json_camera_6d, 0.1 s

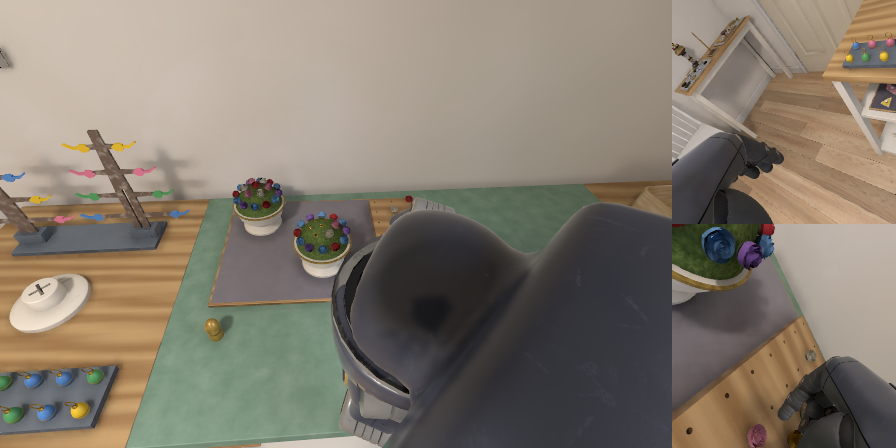R 171 56 767, 32 61 72, -31 -65 70, 18, tips 15 24 124, 15 70 125, 6 44 74, -10 40 66, -21 39 59. L -559 437 35, 0 73 68, 87 34 -36, 96, tips 15 12 123, 21 -106 124, 4 -106 125, -13 -107 122, -28 -104 102. Base. Head -60 43. Camera 638, 0 -73 -68
{"right": {"position": [0.171, 0.056, 0.767], "rotation": [-0.894, 0.447, 0.022, -0.308, -0.650, 0.695], "gripper": 0.018, "thumb": [0.015, 0.024, 0.124], "index": [0.015, 0.070, 0.125], "middle": [0.006, 0.044, 0.074], "ring": [-0.010, 0.040, 0.066], "little": [-0.021, 0.039, 0.059]}, "left": {"position": [-0.559, 0.437, 0.035], "rotation": [0.498, -0.593, 0.633, 0.867, 0.339, -0.364], "gripper": 0.096, "thumb": [0.015, 0.012, 0.123], "index": [0.021, -0.106, 0.124], "middle": [0.004, -0.106, 0.125], "ring": [-0.013, -0.107, 0.122], "little": [-0.028, -0.104, 0.102]}, "base": [0.000, 0.000, 0.000], "head": [-1.051, 0.751]}

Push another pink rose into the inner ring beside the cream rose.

{"right": {"position": [0.172, 0.059, 0.770], "rotation": [-0.894, 0.447, 0.022, -0.308, -0.650, 0.695], "gripper": 0.018, "thumb": [0.015, 0.025, 0.124], "index": [0.015, 0.070, 0.125], "middle": [0.006, 0.044, 0.074], "ring": [-0.010, 0.040, 0.066], "little": [-0.022, 0.039, 0.059]}, "left": {"position": [-0.559, 0.437, 0.035], "rotation": [0.498, -0.594, 0.632, 0.867, 0.339, -0.365], "gripper": 0.096, "thumb": [0.015, 0.012, 0.123], "index": [0.021, -0.106, 0.124], "middle": [0.004, -0.106, 0.125], "ring": [-0.013, -0.107, 0.122], "little": [-0.028, -0.104, 0.102]}, "base": [0.000, 0.000, 0.000], "head": [-1.048, 0.751]}
